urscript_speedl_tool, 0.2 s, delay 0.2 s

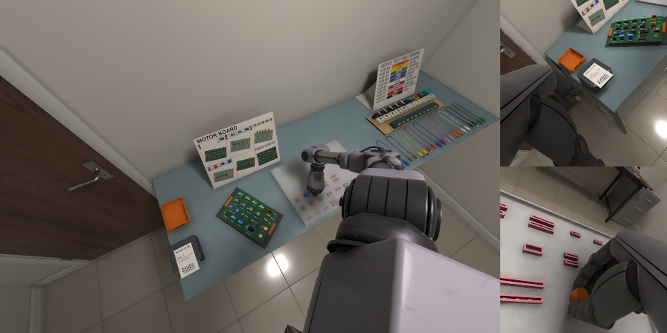R 345 915 386, -1 100 0, 2 0 -100, 16, tips 15 29 125, 22 60 125, 5 61 125, -11 40 66, -27 38 59. L -290 566 -237, 18 97 -17, 14 -20 -97, 96, tips 15 12 123, 26 -105 124, 5 -106 125, -16 -106 122, -40 -102 103. Base. Head -64 60. Camera 936, 0 87 50, 100 0 0

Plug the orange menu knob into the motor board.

speedl(in_tool([0.000, 0.000, -0.008, 0.00, 0.00, 0.00]), a=5) # right
rq_move(255) # right
set_thumb([0.002, -0.006, 0.004]) # right
set_index([0.000, 0.000, 0.000]) # right
set_middle([0.000, 0.000, 0.000]) # right
set_ring([0.000, 0.000, -0.005]) # right
set_little([0.001, 0.000, -0.008]) # right
speedl(in_tool([0.000, 0.000, 0.000, 0.00, 0.00, 0.00]), a=5) # left
rq_move(0) # left
set_thumb([0.000, 0.000, 0.000]) # left
set_index([0.000, 0.000, 0.000]) # left
set_middle([0.000, 0.000, 0.000]) # left
set_ring([0.000, 0.000, 0.000]) # left
set_little([0.000, 0.000, 0.000]) # left
set_base([0.000, 0.000, 0.00])
set_head([0.00, 0.00])
